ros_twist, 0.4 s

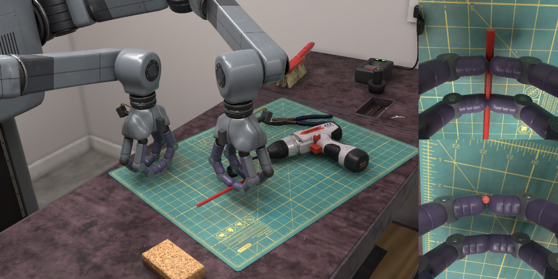R 462 139 13, -1 -1 -100, 0 100 -1, 1, tips 22 -11 157, 22 9 157, -22 6 155, -22 -7 154. L 703 177 37, 0 0 -100, 98 -20 0, 0, tips 22 9 155, 22 -9 156, -22 -10 156, -22 9 156. Camera 1253 -571 654, -57 67 -47, 78 62 -6

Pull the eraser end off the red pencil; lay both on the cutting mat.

right_twist: {linear: {x: -0.001, y: 0.002, z: -0.023}, angular: {x: 0.00, y: 0.00, z: 0.00}}
right_gripper: {position: 0.000}
right_thumb: {thumb_x: 0.000, thumb_y: 0.000, thumb_z: 0.000}
right_index: {index_x: 0.000, index_y: 0.000, index_z: 0.000}
right_middle: {middle_x: 0.000, middle_y: 0.000, middle_z: 0.000}
right_ring: {ring_x: 0.000, ring_y: 0.000, ring_z: 0.000}
left_twist: {linear: {x: 0.009, y: -0.006, z: -0.043}, angular: {x: 0.00, y: 0.01, z: -0.02}}
left_gripper: {position: 0.000}
left_thumb: {thumb_x: 0.000, thumb_y: 0.000, thumb_z: 0.000}
left_index: {index_x: 0.000, index_y: 0.000, index_z: 0.000}
left_middle: {middle_x: 0.000, middle_y: 0.000, middle_z: 0.000}
left_ring: {ring_x: 0.000, ring_y: 0.000, ring_z: 0.000}
